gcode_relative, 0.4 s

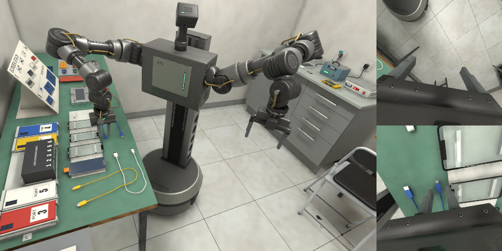R 438 -186 28, 0 0 -100, 78 -63 0, 30. L 367 515 273, 0 0 -100, 0 100 0, 110. Base. Camera 1077 450 765, -76 -25 -60, -41 90 14

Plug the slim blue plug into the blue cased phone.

T1 G91 G1 X0.4 Y-0.1 Z-12.4 A0.0 B0.1 C-0.5 S0.3
